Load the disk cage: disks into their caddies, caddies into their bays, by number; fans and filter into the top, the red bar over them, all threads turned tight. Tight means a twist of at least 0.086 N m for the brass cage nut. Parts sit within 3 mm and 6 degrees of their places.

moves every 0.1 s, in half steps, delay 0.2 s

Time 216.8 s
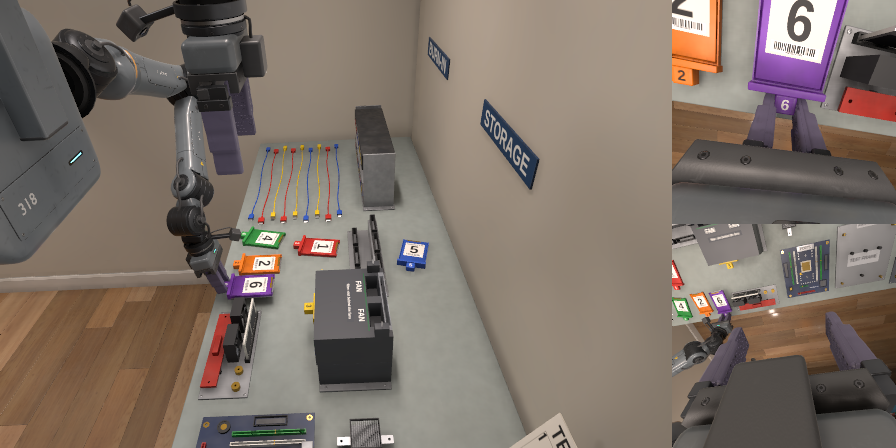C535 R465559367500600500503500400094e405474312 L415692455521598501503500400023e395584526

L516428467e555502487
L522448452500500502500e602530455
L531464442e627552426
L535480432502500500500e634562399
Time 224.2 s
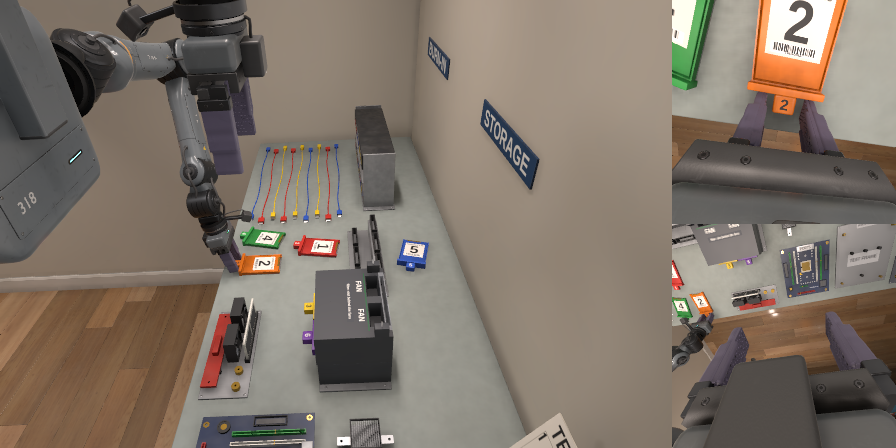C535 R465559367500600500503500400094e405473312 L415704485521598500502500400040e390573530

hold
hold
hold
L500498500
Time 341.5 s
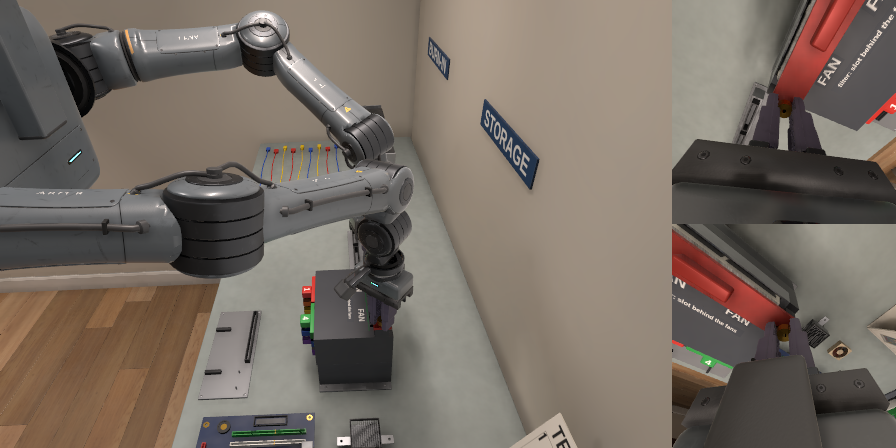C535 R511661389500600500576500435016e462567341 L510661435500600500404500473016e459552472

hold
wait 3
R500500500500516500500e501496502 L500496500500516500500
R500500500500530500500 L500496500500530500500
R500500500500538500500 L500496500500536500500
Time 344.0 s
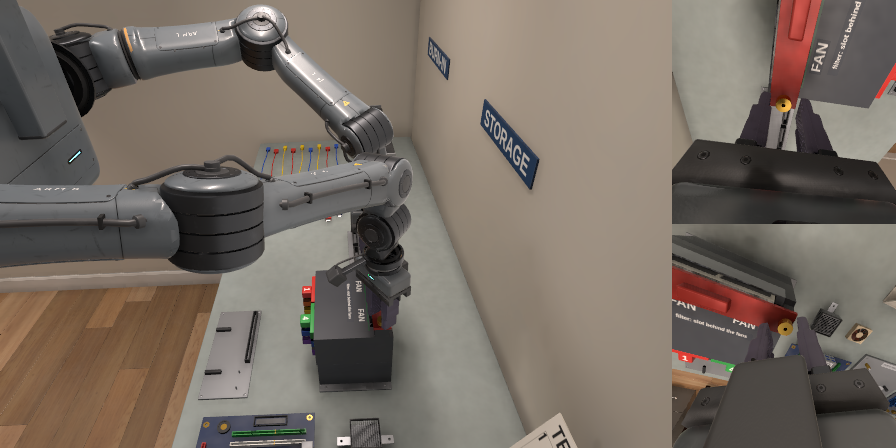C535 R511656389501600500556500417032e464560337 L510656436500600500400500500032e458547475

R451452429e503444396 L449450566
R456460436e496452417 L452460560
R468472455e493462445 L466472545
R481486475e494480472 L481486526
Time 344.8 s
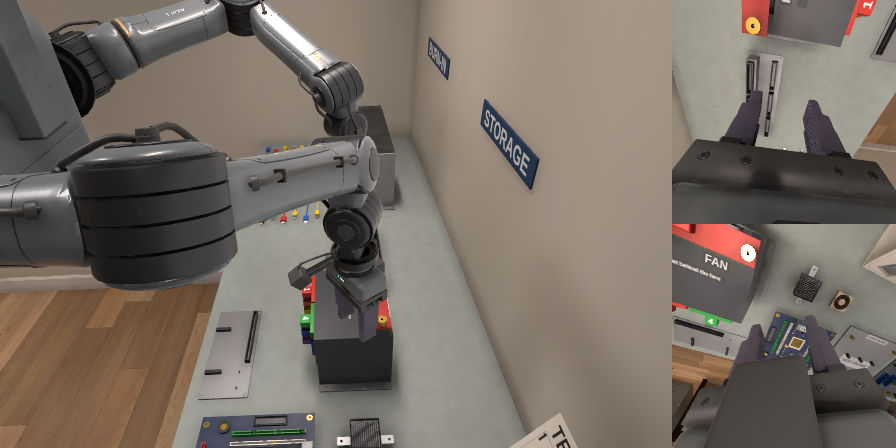C535 R499642372501600500556500417050e463545313 L497642453500600500400500500050e447538494

hold
hold
L500502500
hold
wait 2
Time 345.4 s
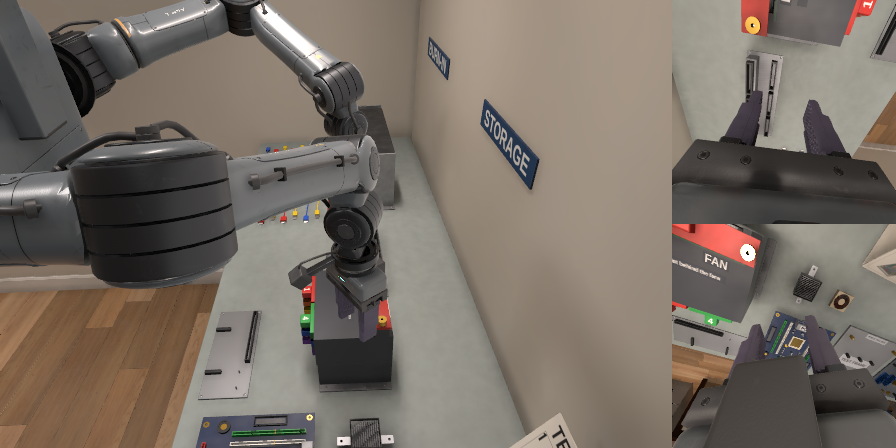C535 R499642372500600500556500417050e463545313 L497642453500600500400500500050e447538494

hold
R500500498
hold
hold
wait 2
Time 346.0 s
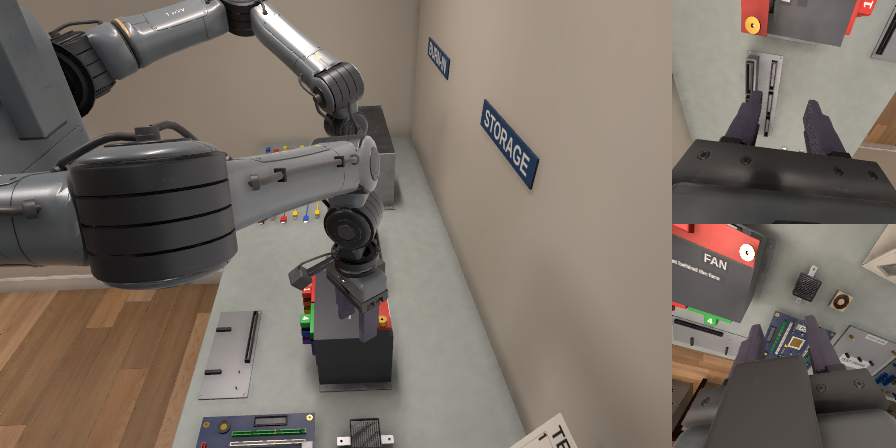C535 R499642371500600500556500417050e463545313 L497642453500600500400500500050e447538494

hold
hold
hold
hold
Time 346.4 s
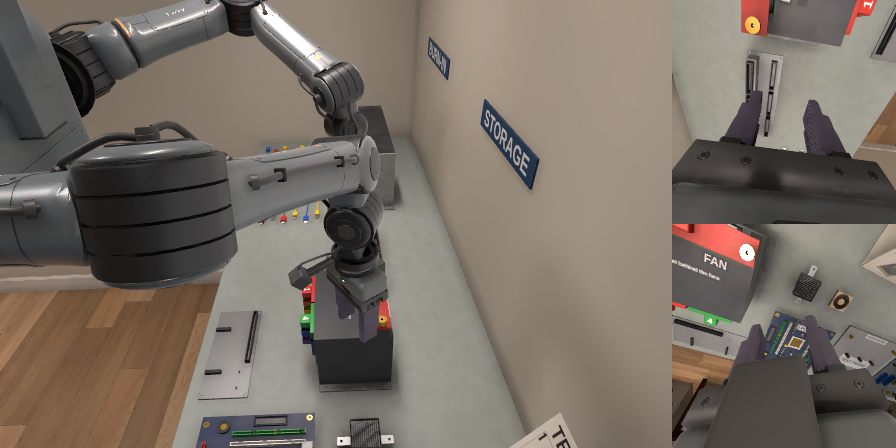C535 R499642371500600500556500417050e463545313 L497642453500600500400500500050e447538494

hold
hold
hold
hold
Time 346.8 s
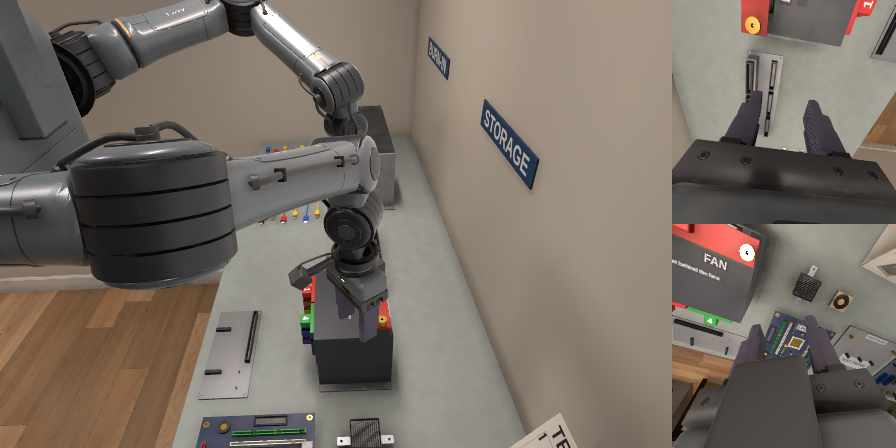C535 R499642371500600500556500417050e463545313 L497642453500600500400500500050e447538494

done
